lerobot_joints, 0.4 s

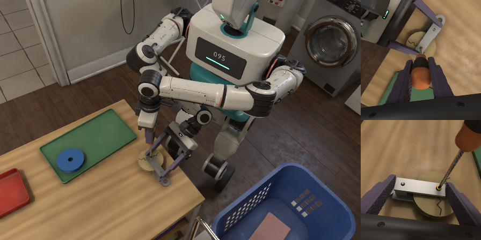R joints 98 -6 -122 103 -129 91 137, 494 -7 42, 74 -24 -63, -30 -95 0, 99. L joints 110 -1 -100 65 -68 90 0, 486 -45 188, 0 1 -100, 90 43 1, 29. Torso joints 336. Base. Camera 911 290 999, -54 -29 -79, -57 81 9
{"right_j1.pos": 98.1, "right_j2.pos": -6.2, "right_j3.pos": -122.3, "right_j4.pos": 102.9, "right_j5.pos": -128.9, "right_j6.pos": 90.5, "right_j7.pos": 136.6, "right_grip.pos": 77, "left_j1.pos": 110.2, "left_j2.pos": -1.2, "left_j3.pos": -100.4, "left_j4.pos": 65.5, "left_j5.pos": -67.5, "left_j6.pos": 89.7, "left_j7.pos": 0.3, "left_grip.pos": 23, "t1.pos": 335.5, "forward.pos": 0.0, "left.pos": 0.0, "turn_left.pos": 0.0}

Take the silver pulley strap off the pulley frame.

{"right_j1.pos": 98.1, "right_j2.pos": -6.2, "right_j3.pos": -122.3, "right_j4.pos": 102.8, "right_j5.pos": -128.9, "right_j6.pos": 90.4, "right_j7.pos": 136.4, "right_grip.pos": 69, "left_j1.pos": 106.6, "left_j2.pos": 0.1, "left_j3.pos": -95.6, "left_j4.pos": 67.0, "left_j5.pos": -73.3, "left_j6.pos": 91.3, "left_j7.pos": -52.9, "left_grip.pos": 0, "t1.pos": 335.1, "forward.pos": 0.0, "left.pos": 0.0, "turn_left.pos": 0.0}
